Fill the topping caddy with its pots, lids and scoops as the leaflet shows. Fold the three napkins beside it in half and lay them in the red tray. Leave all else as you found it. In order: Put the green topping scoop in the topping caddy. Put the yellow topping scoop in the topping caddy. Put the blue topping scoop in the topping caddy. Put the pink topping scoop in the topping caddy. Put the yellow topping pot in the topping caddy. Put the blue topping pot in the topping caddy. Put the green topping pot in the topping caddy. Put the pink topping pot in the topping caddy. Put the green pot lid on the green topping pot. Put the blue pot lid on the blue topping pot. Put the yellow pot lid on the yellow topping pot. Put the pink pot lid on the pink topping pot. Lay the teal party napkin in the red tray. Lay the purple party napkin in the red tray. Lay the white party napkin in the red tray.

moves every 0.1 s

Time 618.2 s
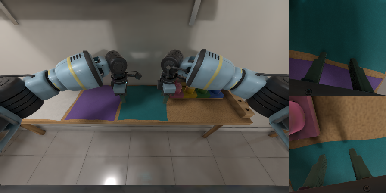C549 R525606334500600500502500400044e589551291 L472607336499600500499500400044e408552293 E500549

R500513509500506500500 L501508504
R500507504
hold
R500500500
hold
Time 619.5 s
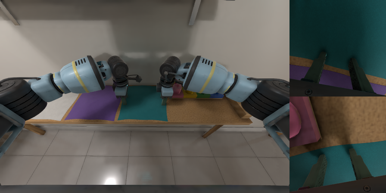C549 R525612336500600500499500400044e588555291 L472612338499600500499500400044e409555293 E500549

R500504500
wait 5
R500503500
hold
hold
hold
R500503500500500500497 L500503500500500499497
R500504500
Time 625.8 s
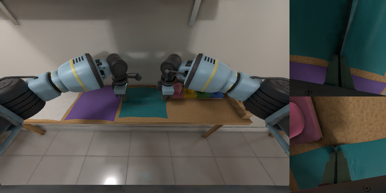C549 R525609336500600500499500400002e588553291 L472608338500600500499500400002e408553293 E500549

R499478499 L500478499
R500478499 L500477499501500500500
R500477499502500500500 L500477497502500500500
R500478497505500500500 L500478496504500500500
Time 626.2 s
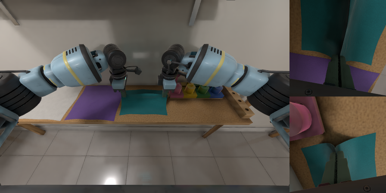C549 R525599335500600501499501400002e589549291 L472599337500600502499502400002e407549293 E500549

R500479496506500500500 L500479496506500500500
R500481497506500500500 L500482496507500500500
R500483498506500500500 L500484496506500500500
R500488498505500500500 L499488497504500500500e494491498
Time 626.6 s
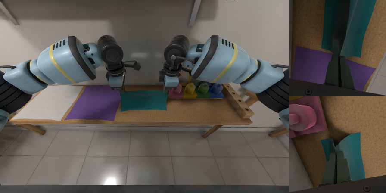C549 R525591334500599511499511401002e592545290 L472591335500599511499511401002e404546292 E500549

R500492498503500500500 L500492498503500500500
R500496499 L500496499
hold
hold
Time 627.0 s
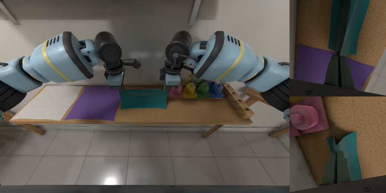C549 R525588333500599513499513401002e592543290 L472588335500599514499514401002e403543291 E500549

hold
L500500500
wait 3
R500497497502500500500 L500497497502500500500
R500494493504500500500 L500493494504500500500
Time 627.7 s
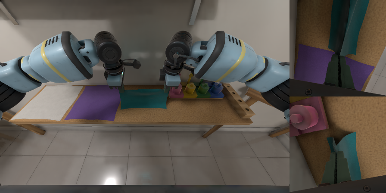C549 R525588333500599514499514401002e593543290 L472588334500599514499514401002e403543291 E500549

R500489488506500500500 L500488489505500500500
R500487484506500500500 L500486485506500500500
R501486479506500500500 L500486479506500500500
R500487475506500500500 L500487475506500500500
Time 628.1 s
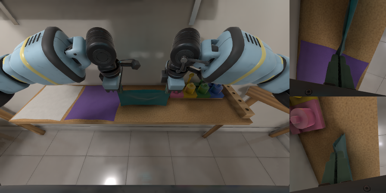C549 R525582325500597524499524403002e597541288 L472582327500597524499524403002e399541290 E500549

R500489472506500500500 L501489471505500500500
R500491469505500500500 L500491469504500500500
R500493469503500500500 L500493469504500500500e493493496
R500494469503501500500e504492497 L500494470504500500500e495492497
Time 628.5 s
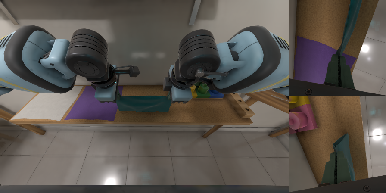C549 R525578312500595531499531405002e600539286 L472577314501595531499531405002e395539288 E500549

R500494469503500500500 L500494469503500501500
R500493470504500499500 L499493470503500501500
R500494473503500499500 L500494473503500500500
R500495478503500500500e500487499 L500495478502500500500e499487498
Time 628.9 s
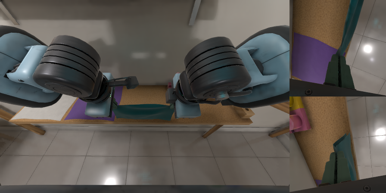C549 R525576300501593536499536407002e601536286 L471575301500593536499536407002e395536287 E500549

R500496484e502483498 L500497483502500500500e499483497
R500497488501500500500e500486498 L500497488e500486498
R500499493 L500499494
hold
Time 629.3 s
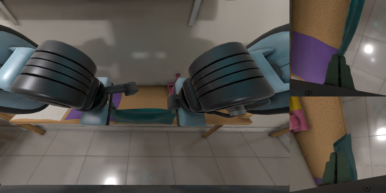C549 R525575296500593538499538407002e601530285 L471574297500593537499537407002e395531286 E500549

hold
L500500500
hold
hold
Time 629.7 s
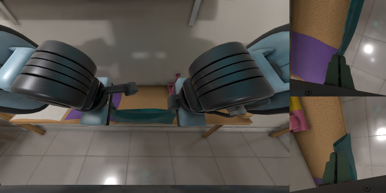C549 R525575296500593538499538407002e601531285 L471574297500593537499537407002e395531286 E500549

hold
hold
hold
hold
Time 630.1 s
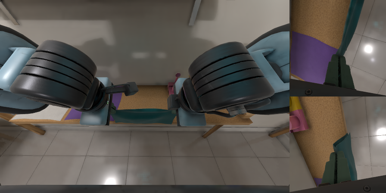C549 R525575296500593538499538407002e601531285 L471574297500593537499537407002e394531286 E500549

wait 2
R500498500 L500498500
R500494500e499501501 L500494500501500500500e501501500
R500489500e498500501 L500489500e502499500
R499485500501500500500e498495500 L500485500e502495500
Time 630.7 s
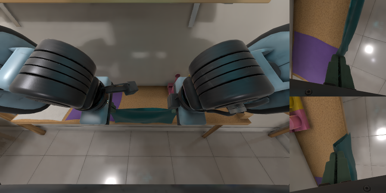C549 R525574296500593538499538407002e600533286 L471574298501593538499538407002e395533287 E500549

R500481500e498491499 L500481500e502490499
R500475500e499486498 L500475500e502486498
R500472500e498482498 L500471500e502482498
R500477500e499484498 L500477500e501484498
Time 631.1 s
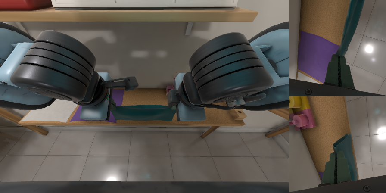C549 R525573298500592539499539408002e600534287 L471572300501593538499538407002e396534288 E500549

R500480500e499484498 L500480500e500484497
R500478500e500482497 L500479500501500500500e501482497
R500477500501500500500e500480497 L500477500e500480496
R500477500e500480496 L500477500e500480497
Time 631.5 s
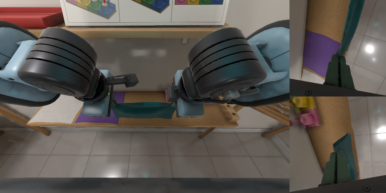C549 R525572301501592539499539408002e599537289 L471572303501592539499539408002e396537290 E500549

R500477500e500480496 L500477500e501480497
R500479500e500481496 L500479500e501482497
R500479500e500481496 L500479500e500482496
R500480500e501481495 L500480500e500481495
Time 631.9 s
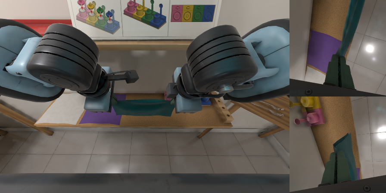C549 R525572304501592539499539408002e599538290 L471571306500592539499539408002e396538292 E500549

R500479500e501479494 L500478500501500500500e500479494
R500477500501500500500e501477493 L500478500e500478493
R500476500e501476492 L500476500e500477492
R500476500e501475491 L500475500e499476491
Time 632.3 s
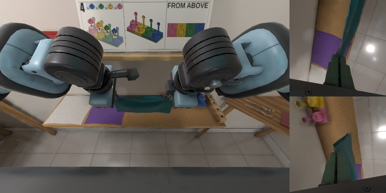C549 R525574309501592540499540408002e600540293 L471573311500592539499539408002e396540294 E500549

R500477500e501476490 L500477499e499476490
R500479499e501477489 L500480499e499478489
R500479500e501477487 L500479500e499478488
R500480500e501477486 L500479500e500478486
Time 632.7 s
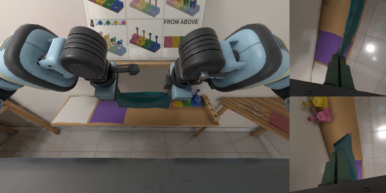C549 R525576317501592540499540408002e600541296 L472575319500592539499539408002e396542298 E500549

R500482500e501479484 L500482500e500480485
R500485500e501480483 L500486500e500483483
R500491500499500500500e500485483 L500491501e500488484
Re500495489 L500497501499500500500e501497490
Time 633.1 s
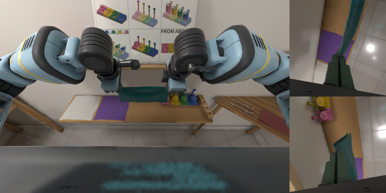C549 R525579329501592539499539408002e600542301 L472578331500592539499539408002e396544302 E500549

R500502501498500500500 L500502501498500500500e502504497
hold
R500498501
hold
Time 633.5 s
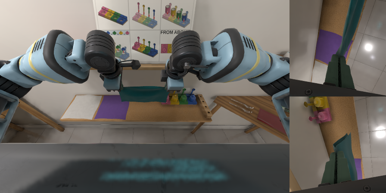C549 R525581331501593537499537407002e600544301 L472581333500593537499537407002e396547303 E500549

hold
hold
L500499500
hold
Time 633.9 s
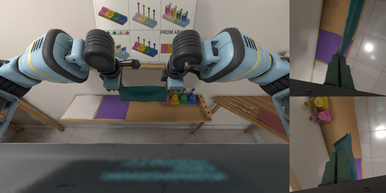C549 R525581331501593537499537407002e600544301 L472580333500593537499537407002e396546303 E500549

hold
E510501
E535503
E568506
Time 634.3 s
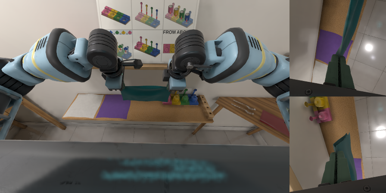C549 R527581331501593538497538407002e601544299 L474580333501593537497538407002e398546305 E501549

E597508
E609509
E600508
E571506
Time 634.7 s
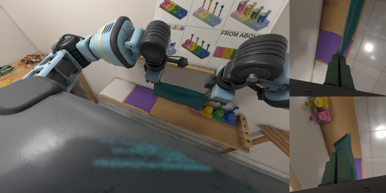C551 R567580309517593533458538418002e621543249 L520579334517593533458538418002e440546341 E527551

hold
hold
hold
hold
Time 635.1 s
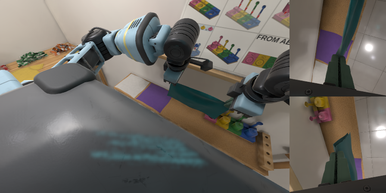C552 R577580299522593531447538424002e623543232 L534579330521593531447538424002e455545348 E534552

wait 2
R500499500 L500499500
R500494500501500500500 L500494500
R500487500 L500487500e499486500
R500479500501500499500e499483499 L500479500501500499500e498476499
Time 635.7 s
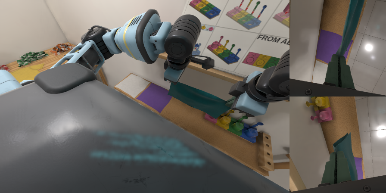C552 R577577299522592532447538424002e623541232 L534576330521593531447538424002e455543348 E534552

R499473500501500499500e498473498 L500473500e498474498
R499465500502500499500e497471498 L500466500502500499500e498469496
R500461500502500499500e496469496 L500461500502500499500e498467495
R500460500502500499500e495466494 L501459500502500498500e498468494
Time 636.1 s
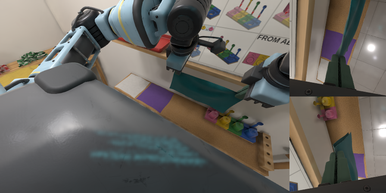C552 R577563299523591534448541425002e621530231 L534563330523592533448540425002e455530347 E534552

R500458500502500499500e494468495 L501459500502500498500e497466492
R500459500502500499500e493468493 L500459500502500499500e498469492
R500458500502500499500e492468492 L500459501502500499500e499474491
R500459500502500498500e491474494 L500459500502500499500e497471489
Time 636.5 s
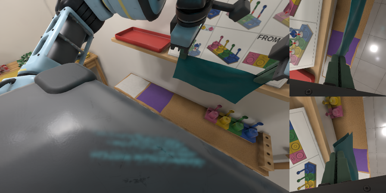C552 R577545299525590536448544426002e618516228 L534545330525590535448543426002e454517343 E534552

R500460500502500498500e490474494 L500460500502500498500e497470488
R500465500502500499500e490474492 L500465500e498477490
R500470500e492480493 L500471500501500499500e499481491
R500476500501500499500 L501475500502500499500e497481490
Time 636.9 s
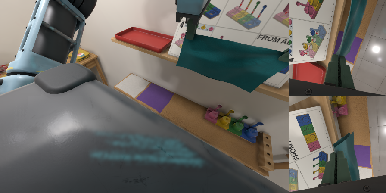C552 R577530299526589538449546428002e614505225 L534529330527589537449546427002e453507339 E534552

R501484500501500499500 L501484501e497486492
R500491500 L500492500
L500497500
hold
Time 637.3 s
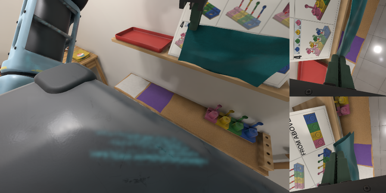C552 R578526299527588539449547428002e613503225 L535525331527588538449547427002e452503337 E534552

hold
hold
hold
hold
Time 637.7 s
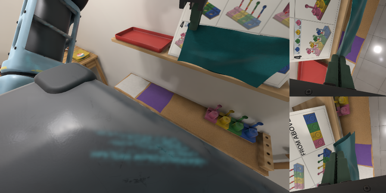C552 R578526299527588539449547428002e613503225 L535525331527588538449547427002e452503337 E534552

hold
hold
hold
hold
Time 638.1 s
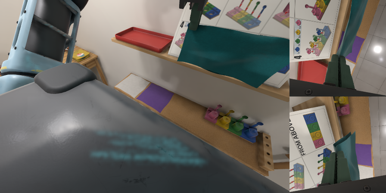C552 R578526299527588539449547428002e613503225 L535525331527588538449547427002e452503337 E534552

hold
B500502500
B500506500
B501509500
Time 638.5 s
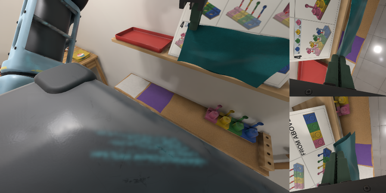C552 R578526299527588539449547428002e613503225 L535525331527588538449547427002e452503337 E534552

B501512500
B502515500
B502519500
B502522500
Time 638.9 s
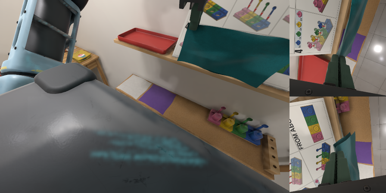C552 R578526299527588539449547428002e613503225 L535525331527588538449547427002e452503337 E534552

B502524501
B502527501
B502529500
B502531500
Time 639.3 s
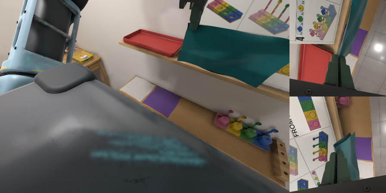C552 R578526299527588539449547428002e613503225 L535525331527588538449547427002e452503337 E534552

B503533500
B503535500
B503536500
B503538501
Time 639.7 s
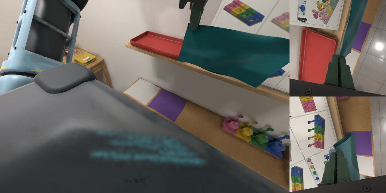C552 R578526299527588539449547428002e613503225 L535525331527588538449547427002e452503337 E534552

B504539501
B504539500
B503539500
R501500500 B503540501
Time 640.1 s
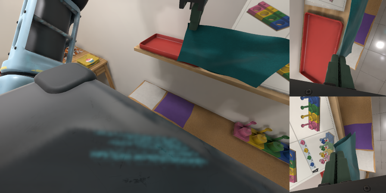C552 R578526299527588539449547428002e613503225 L535525331527588538449547427002e452503337 E534552

B503540501
B503539500
B503538500
B504538500
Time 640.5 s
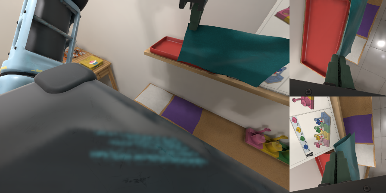C552 R578526299527588539449547428002e613503225 L535525331527588538449547427002e452503337 E534552

B504537500
B503535501
B502533501
B502531500
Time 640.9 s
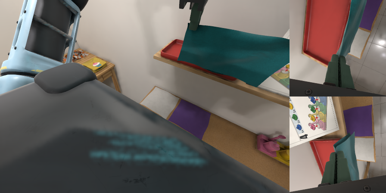C552 R578526299527588539449547428002e612503226 L535525331527588538449547427002e451503337 E534552

B503529500
B503527500
B502524500
B502521500
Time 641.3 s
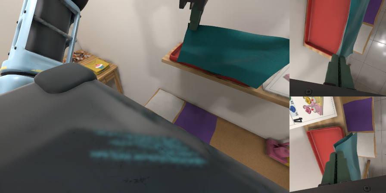C552 R578526299527588539449547428002e612503226 L535525331527588538449547427002e451503337 E534552

B501518501
B501515500
B501512500
B501509500
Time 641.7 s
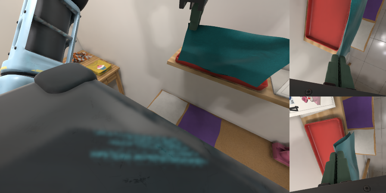C552 R578526299527588539449547428002e613503226 L535525331527588538449547427002e452503337 E534552

B501506500
hold
hold
hold
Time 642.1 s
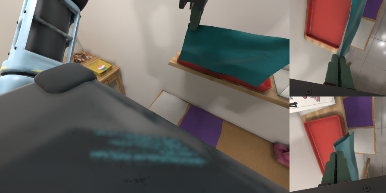C552 R578526299527588539449547428002e613503225 L535525331527588538449547427002e452503337 E534552

hold
hold
hold
hold
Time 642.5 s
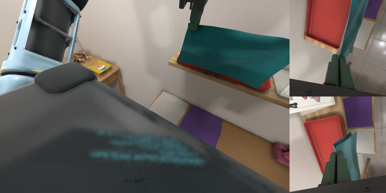C552 R578526299527588539449547428002e613503225 L535525331527588538449547427002e452503337 E534552

E495497
E474487
E442471
E411456
